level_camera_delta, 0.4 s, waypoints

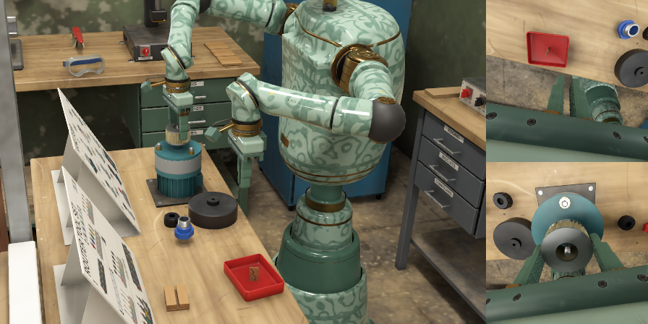R -151 786 1761, 0 100 0, -44 0 90, 67. L 29 738 1388, 0 100 0, -32 0 95, 10. Base. Camera 979, 2 45 90, 100 -4 0

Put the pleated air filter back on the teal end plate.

R500509501500500501490 L500500500500500500501 B500500500
